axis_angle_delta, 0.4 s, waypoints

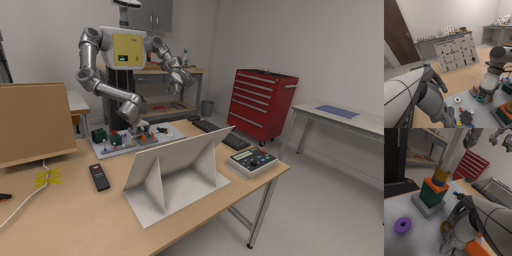R 648 -141 18, -10 -4 -99, -34 94 0, 14, tips 16 29 122, 18 71 123, 7 48 77, -11 44 69. L 597 80 244, 0 -41 -91, -100 0 0, 22, tips 15 -24 122, 17 -77 123, 7 -47 80, -11 -43 71. Base. Camera 1585 -525 557, -70 58 -42, 60 80 10

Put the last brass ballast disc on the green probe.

right position: -0.2 0.1 3.0; gripper: 0.0; thumb: 0.1 0.8 -0.2; index: 0.2 -0.9 -0.2; middle: 0.0 0.0 -0.4; ring: 0.0 0.0 -0.4
left position: -0.1 0.0 0.0; rotation: 0.41 0.67 -0.62 0.5; gripper: 2.3; thumb: 0.0 0.1 0.0; index: 0.0 0.0 0.0; middle: 0.0 -0.1 -0.1; ring: 0.0 -0.1 -0.1
base: 0.0 0.0 0.0
